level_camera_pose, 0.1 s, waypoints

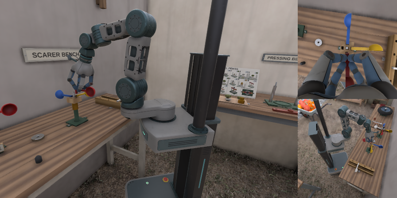R -378 224 788, -36 93 11, 84 26 48, 13, tips 0 -15 155, 14 0 155, 0 18 156, -17 0 157. Base. Camera 444, 1 33 94, 100 -4 0
R405556447464593511584526548013t500500500i500500500m500500500r500500500 B500500500

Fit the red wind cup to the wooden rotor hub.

R405559447464593511584526548000t500509495i484499490m501481489r519499489
